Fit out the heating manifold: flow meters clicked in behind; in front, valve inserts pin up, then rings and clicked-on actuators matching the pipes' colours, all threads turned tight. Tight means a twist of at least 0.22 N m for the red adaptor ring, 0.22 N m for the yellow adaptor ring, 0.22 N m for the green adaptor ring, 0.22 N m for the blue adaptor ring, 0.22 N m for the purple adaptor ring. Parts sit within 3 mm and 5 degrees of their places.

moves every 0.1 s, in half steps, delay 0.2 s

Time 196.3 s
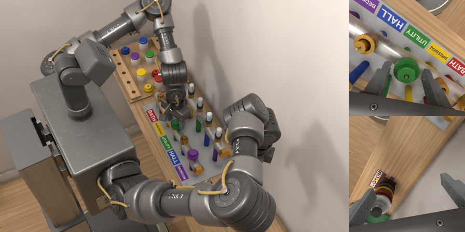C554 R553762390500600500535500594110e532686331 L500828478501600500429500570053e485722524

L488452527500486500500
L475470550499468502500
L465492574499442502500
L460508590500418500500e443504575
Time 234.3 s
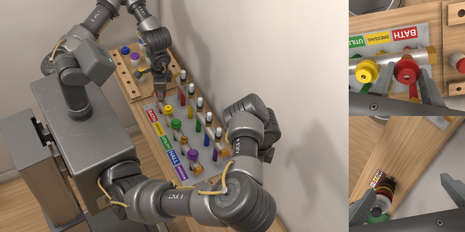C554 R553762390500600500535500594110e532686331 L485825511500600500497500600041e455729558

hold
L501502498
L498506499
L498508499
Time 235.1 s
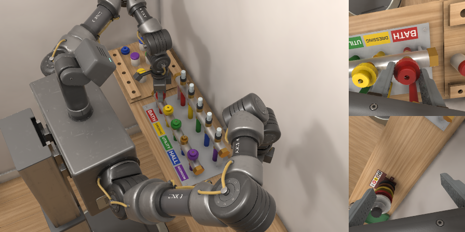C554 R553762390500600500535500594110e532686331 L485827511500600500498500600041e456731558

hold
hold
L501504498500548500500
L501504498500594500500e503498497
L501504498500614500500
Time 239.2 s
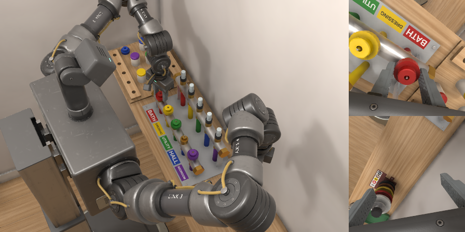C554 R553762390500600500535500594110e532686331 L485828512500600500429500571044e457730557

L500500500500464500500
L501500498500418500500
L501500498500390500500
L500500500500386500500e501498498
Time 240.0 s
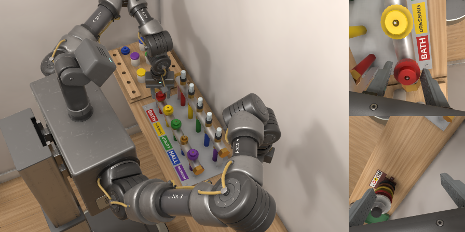C554 R553762390500600500535500594110e532686331 L485829511500600500401500489049e457731557

L500500500500384500500
L500498500500386500500
L500498500500384500500
L500500500500384500500e499498502
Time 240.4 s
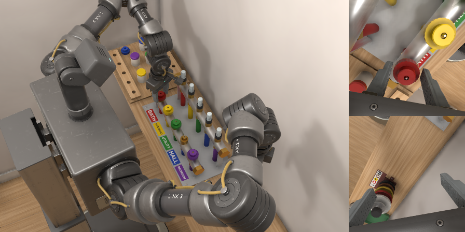C554 R553762390500600500535500594110e532686331 L485829511500600500434500425049e457731557

L500500500500386500500
L500500500500386500500
L500500500500384500500
L500500500500384500500e500496500
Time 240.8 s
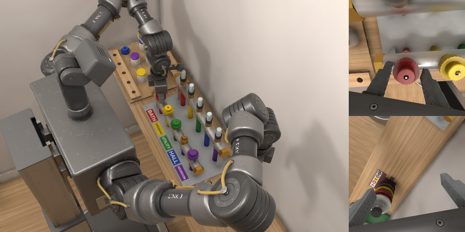C554 R553762390500600500535500594110e532686331 L485828511500600500521500402049e457731557

L500500500500386500500
L500500500500386500500
L500500500500384500500
L500500500500384500500e499498502
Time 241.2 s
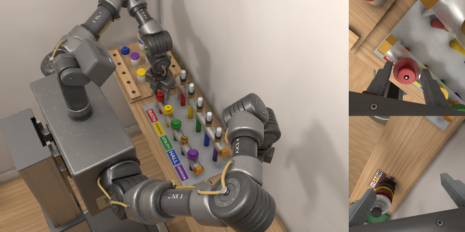C554 R553762390500600500535500594110e532686331 L485828511500600500586500450049e457732557

L498500499500386500500
L498498499500388500482
L500498500500420500500
L500500500
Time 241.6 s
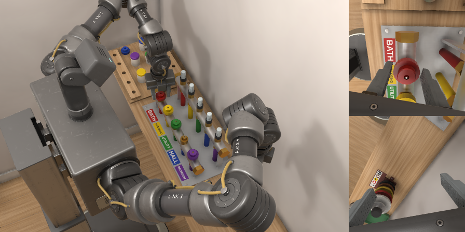C554 R553762390500600500535500594110e532686331 L485828512500600500595500530049e457732558

L500500500500494500500
L500500500500502500500
L500500500500538500500
L500500500500582500500e501496498
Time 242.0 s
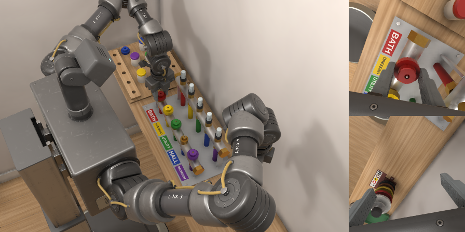C554 R553762390500600500535500594110e532686331 L485828511500600501579500561040e457733558

L500500500500608500500
L500500500500616500500
L500500500500616500500e501496498
L500500500500616500500
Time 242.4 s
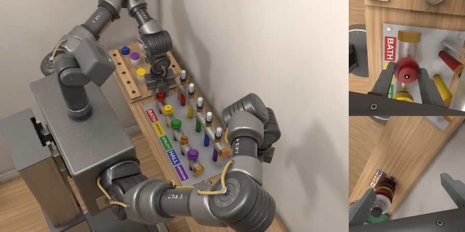C554 R553762390500600500535500594110e532686331 L485828511500600500598500517040e457732558

L500500500502616501500
L500500500502616501500
L502500501502616501500e504496495
L503500499502618501500
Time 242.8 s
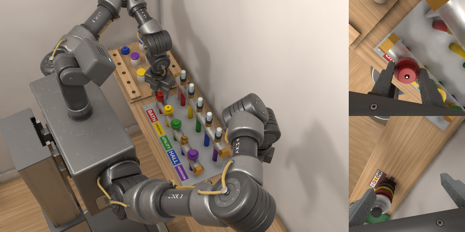C554 R553762390500600500535500594110e532686331 L485828511500600500585500447040e456732558

L503500499502614501500
L503500499502616501500e507494494
L503500499502616501500
L501500498502616501500
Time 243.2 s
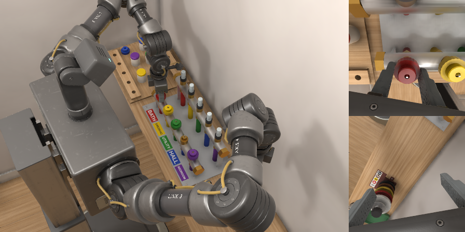C554 R553762390500600500535500594110e532686331 L485828512500600500507500400040e456732558

L501502498500618500500e504498495
L501502498501616498500
L501502498501616498500
L501502498501616498500
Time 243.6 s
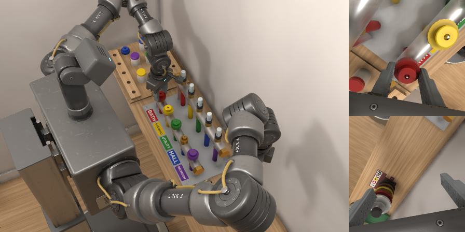C554 R553762391500600500535500594110e532686331 L485828512499600500438500421040e457731557

L502502496501616498500e504498495
L502502496501616498500
L501502498500616500500
L501502498500614500500e499496502
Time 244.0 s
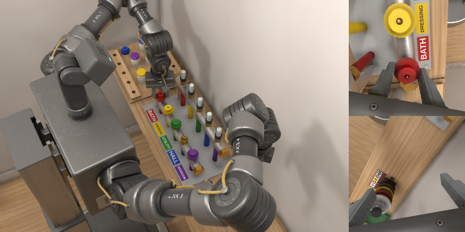C554 R553762391500600500535500594110e532686331 L485828512499600500400499504040e457731557

L499502497498580499500
L499502497498534499500
hold
hold
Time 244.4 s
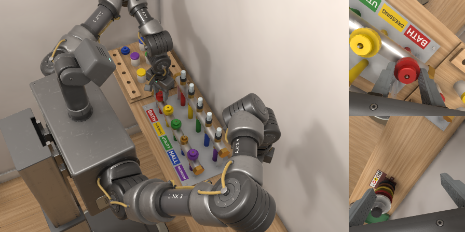C554 R553762390500600500535500594110e532686331 L485828512500600501429499571040e457730557

L500500500500500500500
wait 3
L500500500500500500510
L500500500500500500509
hold
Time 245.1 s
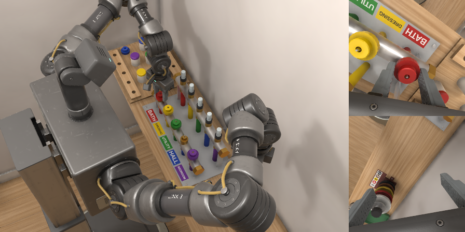C554 R553762390500600500535500594110e532686331 L485828512500600501432499573040e457730557

hold
L500500500500488500500
L498500499500448500500
L499500497498408499500
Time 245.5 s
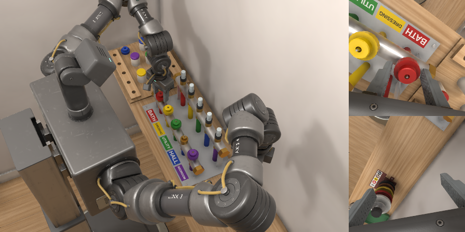C554 R553762390500600500535500594110e532686331 L485828512500600501432499573049e457730557

L501500498498388499500e497502503
L500500500500386500500
L500500500500384500500
L500500500500384500500e500500500
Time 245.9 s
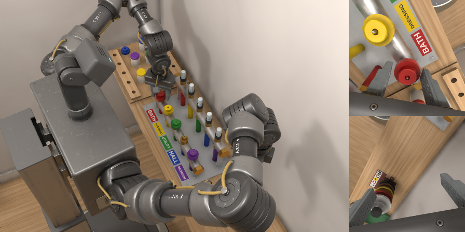C554 R553762390500600500535500594110e532686331 L485829511500600500403500526049e457731557

L499500502500384500500
L498500499500386500500
L498500499500386500500e500498500
L500500500500384500500
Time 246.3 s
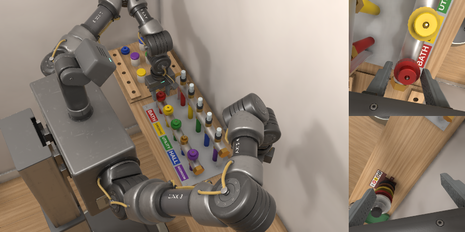C554 R553762390500600500535500594110e532686331 L485829512500600500411500454049e457731557

L500500500500386500500
L500500500500384500500
L500500500500384500500e499498502
L500500500500382500500
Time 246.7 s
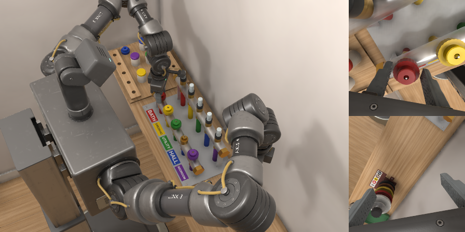C554 R553762390500600500535500594110e532686331 L485829511500600500484500401049e457732557

L500500500500384500500
L500500500500386500500
L500500500500386500500e499496502
L498500499500384500500
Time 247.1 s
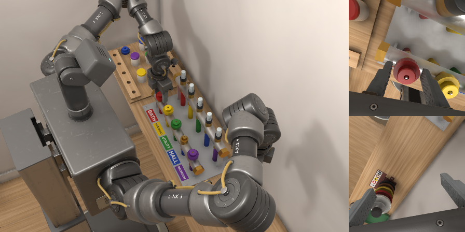C554 R553762390500600500535500594110e532686331 L485829512500600500564500423049e457732558

L498500499500384500500
L501500498500384500500
L500500500500384500500e499498502
L500500500500396500482
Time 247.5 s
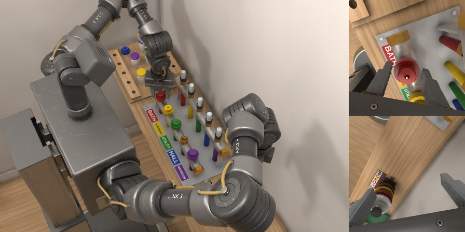C554 R553762390500600500535500594110e532686331 L485829511500600500599500485049e457733558

L500498500500436500500
hold
hold
L500500500500512500500
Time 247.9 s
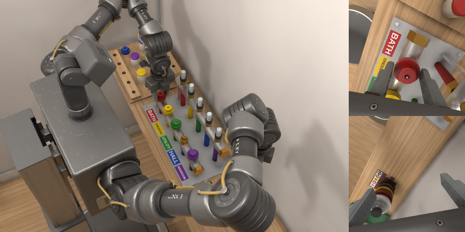C554 R553762390500600500535500594110e532686331 L485829511500600500581500558045e457733558

L500500500500552500500
L500500500500592500500
L500500500500610500500e501494498
L500500500500614500500
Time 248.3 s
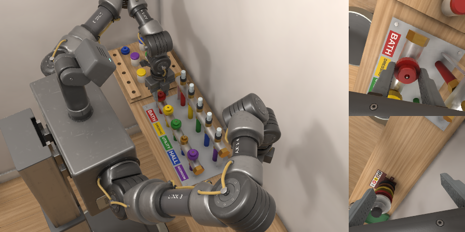C554 R553762390500600500535500594110e532686331 L485829511500600500587500549040e457733558

L500500500500616500500
L500500500500616500500
L502500501500616500500e502494496
L502500501500616500500
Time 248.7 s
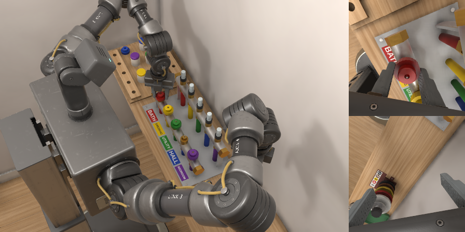C554 R553762390500600500535500594110e532686331 L485829511500600500595500470040e457733558

L502500501500616500500
L502500501500616500500
L503500499500616500500e503494497
L503500499501616498500
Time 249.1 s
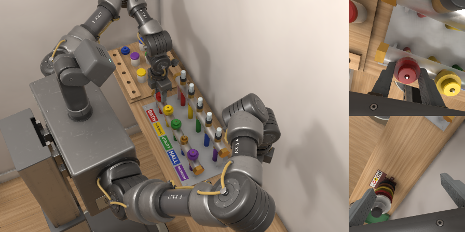C554 R553762390500600500535500594110e532686331 L485829511500600500541500409040e456732558

L503500499501616498500
L503500499500616500500
L503500499500616500500e504496495
L502500496501616498500
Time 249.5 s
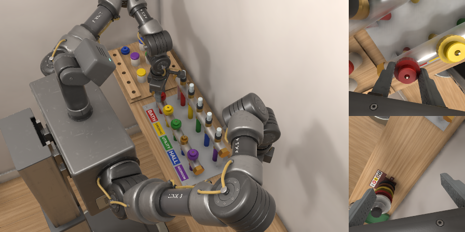C554 R553762391500600500535500594110e532686331 L485829512500600500469500405040e457732558

L502500496501616498500
L502500496500616500500e503498497
L502500496500614500500
L502500496500616500500
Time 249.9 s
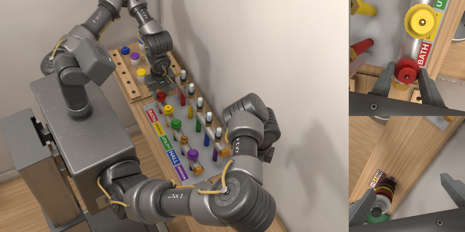C554 R553762391500600500535500594110e532686331 L485829512500600500405500469040e457731557

L500500496500616500500e500496500
L500500496500604500500
L499500497500564500500
hold
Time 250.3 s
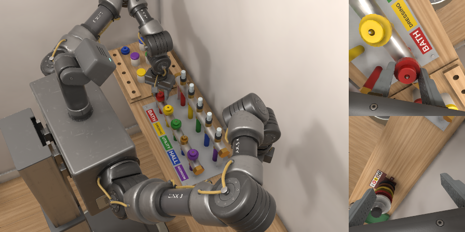C554 R553762391500600500535500594110e532686331 L485829512500600501414500550040e457731557

hold
L499500497500500500510
L499500497500500500509
hold
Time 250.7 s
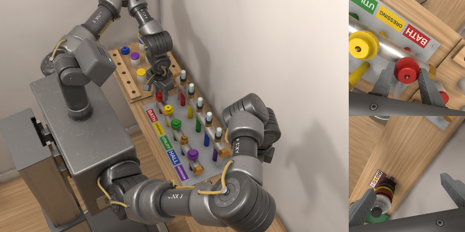C554 R553762390500600500535500594110e532686331 L485829512500600500431500572040e457731557

hold
hold
L500500500500470500500
L500500500500426500500
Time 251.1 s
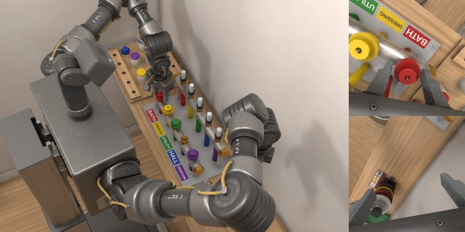C554 R553762390500600500535500594110e532686331 L485829511500600500431500573049e457731557

L500500500500396500500e499496502
L500500500500386500500
L500500500500384500500
L498500499498384499500
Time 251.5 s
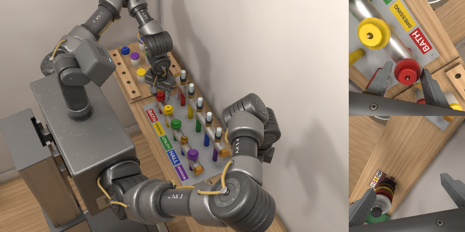C554 R553762390500600500535500594110e532686331 L485829511500600500407500536049e457731557

L497500501498386499500e498498499
L499500502500386500500
L500498500500386500500
L501500498500386500500
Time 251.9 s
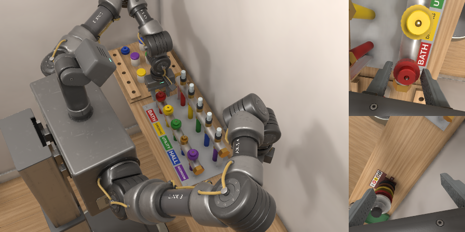C554 R553762390500600500535500594110e532686331 L485829511500600500407500464049e457732557

L500500500500384500500e500500500
L500500500500386500500
L500500500500386500500
L498500499500386500500
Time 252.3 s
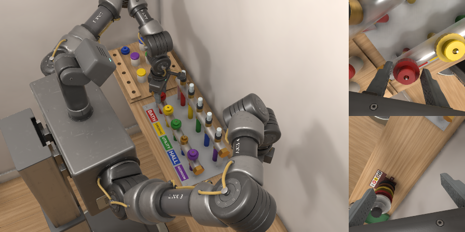C554 R553762390500600500535500594110e532686331 L485829511500600500463500407049e457732557

L500500500500386500500e500498500
L500500500500384500500
L500500500500384500500
L500500500500386500500e499500502
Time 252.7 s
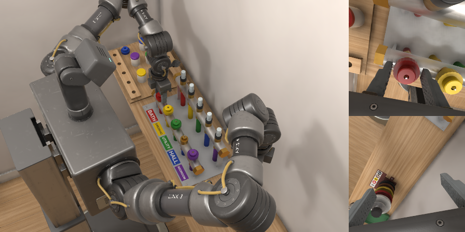C554 R553762390500600500535500594110e532686331 L485829511500600500553500415049e457732558

L500500500500386500500
L500498500500386500500
L500500500500386500500e500500500
L500500500500386500500
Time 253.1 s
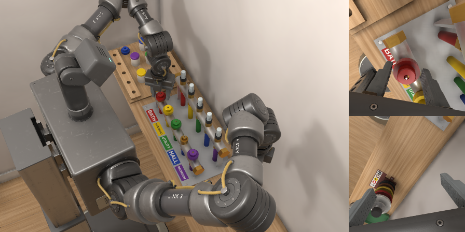C554 R553762390500600500535500594110e532686331 L485829512500600500599500483049e457733558

L500500500500386500500
L498500499500386500482
L498500499500414500500e500498500
L500500500500458500500
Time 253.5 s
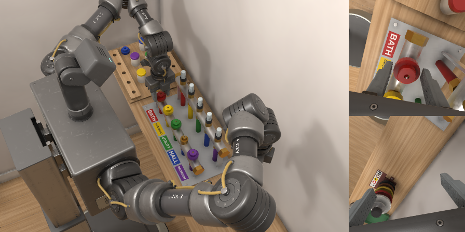C554 R553762390500600500535500594110e532686331 L485829511500600500579500561049e457733558

hold
hold
L500498500500530500500
L500498500500574500500
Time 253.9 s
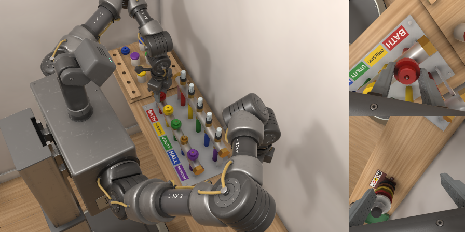C554 R553762390500600500535500594110e532686331 L485829512500600500549500587041e457733558

L500500500500604500500
L500500500500616500500e501494498
L500500500500616500500
L500500500500614500500
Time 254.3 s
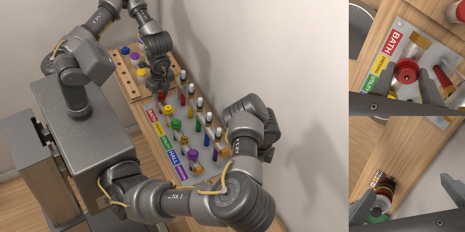C554 R553762390500600500535500594110e532686331 L485829512500600500582500558041e457734558

L500500500500616500500
L501500498500616500500e504494495
L501500498500616500500
L501500498500614500500
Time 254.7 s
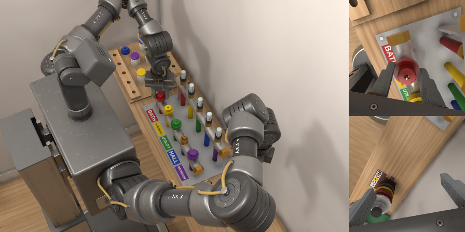C554 R553762390500600500535500594110e532686331 L485829512500600500599500488041e457733558

L501500498500614500500
L501500498500616500500e501496498
L501500498500616500500
L501500498500616500500
